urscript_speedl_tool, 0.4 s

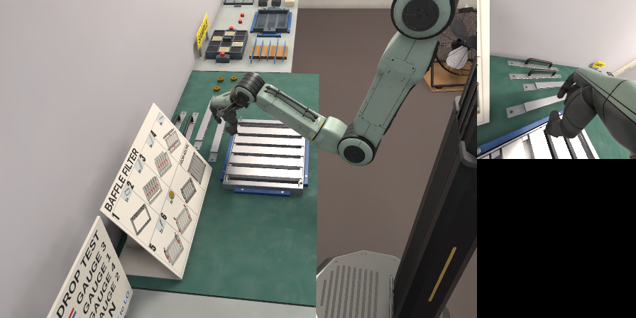R -102 890 1134, -4 100 5, -56 -7 82, 21, tips 22 28 128, 23 84 130, 8 53 90, -13 49 80. Base. Camera 976, -4 67 74, 100 6 0

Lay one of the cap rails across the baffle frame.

speedl(in_tool([-0.089, 0.143, 0.038, 0.08, 0.05, -0.95]), a=5)
rq_move(209)
set_thumb([0.000, 0.000, 0.000])
set_index([0.000, 0.000, 0.000])
set_middle([0.000, 0.000, 0.000])
set_ring([0.000, 0.000, 0.000])
set_base([0.000, 0.000, 0.000])
